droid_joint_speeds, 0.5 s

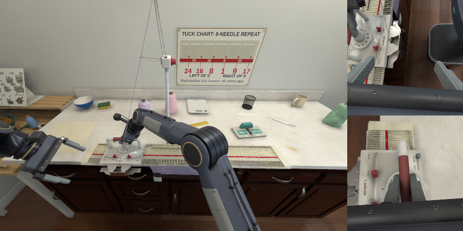R joints -41 61 -5 55 18 46 115, 546 267 1024, 15 62 -77, 98 -2 18, 17. L joints 25 2 -13 92 19 88 46, 355 368 1097, 17 -57 -80, -98 0 -20, 110. Torso joints 496. Base. Head 0 35. Camera 61 3 1527, 81 0 -58, 0 -100 0

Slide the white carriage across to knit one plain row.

[0.17, -0.27, 0.05, 0.39, 0.03, -0.09, -0.22, 1.00, 0.00, 0.00, 0.00, 0.00, 0.00, 0.00, 0.00, 0.00, 0.000, 0.000, 0.000, 0.000, 0.00, 0.00]
